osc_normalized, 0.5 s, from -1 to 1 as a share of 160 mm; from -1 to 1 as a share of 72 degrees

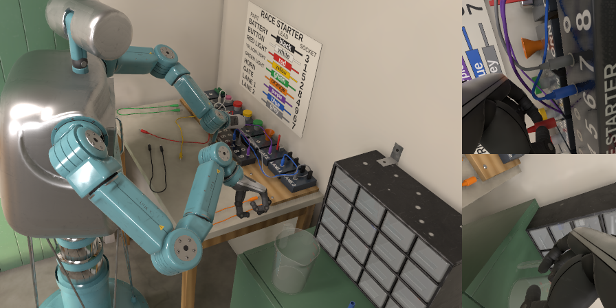R 502 -199 134, 7 -42 -91, 99 16 0, 12, tips 18 28 107, 17 66 108, 6 44 75. L 571 373 90, 3 84 -54, -100 0 -6, 1, tips 18 -35 106, 18 -56 108, 7 -45 62. Base. Camera 153 -1061 994, 24 78 -58, 97 -23 9

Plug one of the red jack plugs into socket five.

[0.000, 0.000, 0.000, 0.000, 0.000, 0.000, 0.76, 0.000, 0.000, 0.000, 0.000, 0.000, 0.000, 0.000, 0.000, 0.000, -0.014, -0.022, -0.013, -0.018, 0.008, 0.000, 1.00, 0.000, 0.000, 0.000, 0.000, 0.000, 0.000, 0.000, 0.000, 0.000, 0.000, 0.000, 0.000]
